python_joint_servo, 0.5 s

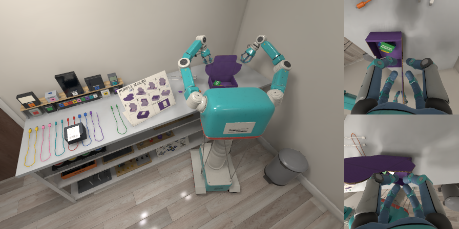R joints 97 57 -55 65 -69 99 -7, 573 -234 233, 4 41 -91, -71 -63 -32, 17, tips 0 -17 121, 13 0 120, 0 13 120, -13 0 120. L joints 106 37 -62 53 112 -93 -92, 587 82 232, 1 -42 -91, 73 63 -28, 30, tips 0 22 123, 22 0 123, 0 -21 123, -21 0 123. Torso joints 297. Base. Camera -757 461 973, 68 -2 -73, -4 -100 0
right.servo_j([1.700, 0.988, -0.965, 1.129, -1.199, 1.728, -0.126])
right.gripper.move(0.017)
right.move_thumb(0.000, -0.017, 0.121)
right.move_index(0.013, 0.000, 0.120)
right.move_middle(0.000, 0.013, 0.120)
right.move_ring(-0.013, 0.000, 0.120)
left.servo_j([1.857, 0.645, -1.087, 0.918, 1.951, -1.629, -1.609])
left.gripper.move(0.030)
left.move_thumb(0.000, 0.022, 0.123)
left.move_index(0.022, 0.000, 0.123)
left.move_middle(0.000, -0.021, 0.123)
left.move_ring(-0.021, 0.000, 0.123)
torso.move(0.297)
base.move(0.000, 0.000, 0.000)

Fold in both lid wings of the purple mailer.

right.servo_j([1.710, 0.957, -0.971, 1.083, -1.214, 1.720, -0.148])
right.gripper.move(0.030)
right.move_thumb(0.000, -0.022, 0.123)
right.move_index(0.022, 0.000, 0.123)
right.move_middle(0.000, 0.022, 0.123)
right.move_ring(-0.022, 0.000, 0.123)
left.servo_j([1.857, 0.646, -1.087, 0.919, 1.951, -1.629, -1.608])
left.move_middle(0.000, -0.022, 0.123)
left.move_ring(-0.022, 0.000, 0.123)
